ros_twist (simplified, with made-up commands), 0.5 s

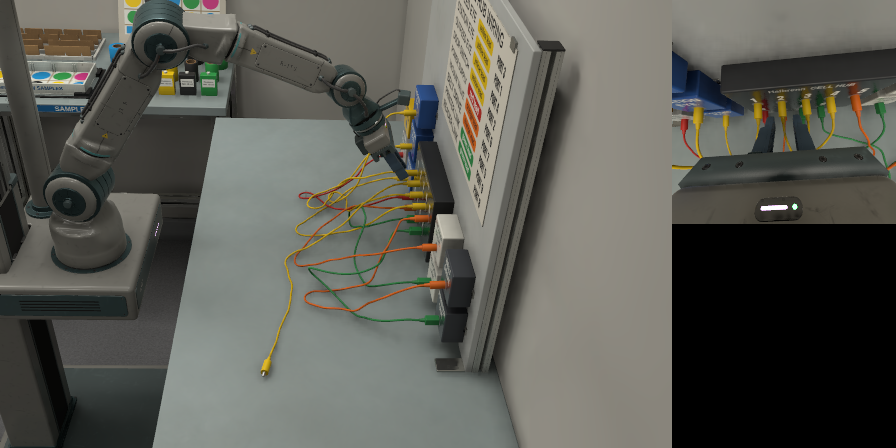R 710 38 164, 56 0 -83, 0 -100 1, 25. Base. Camera 495 -1257 968, 5 81 -59, 100 -3 4

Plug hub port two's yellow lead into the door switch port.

twist: {linear: {x: -0.151, y: -0.185, z: 0.012}, angular: {x: 0.00, y: -0.02, z: -0.74}}
gripper: {position: 0.025}
cmd_vel: {linear: {x: 0.000, y: 0.000}, angular: {z: 0.000}}
